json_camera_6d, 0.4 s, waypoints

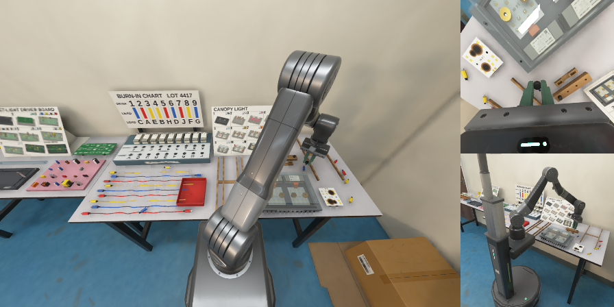R 395 40 786, 0 71 71, -81 -41 41, 14. Base. Head 0 45. Camera 709, 0 -71 -71
{"arm": {"position": [0.395, 0.040, 0.786], "rotation": [-0.580, 0.575, -0.577, -0.815, -0.409, 0.411], "gripper": 0.014}, "base": [0.000, 0.000, 0.000], "head": [-0.001, 0.784]}

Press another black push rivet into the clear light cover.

{"arm": {"position": [0.406, 0.078, 0.762], "rotation": [-0.976, 0.152, -0.154, -0.216, -0.691, 0.690], "gripper": 0.007}, "base": [0.000, 0.000, 0.000], "head": [-0.002, 0.784]}
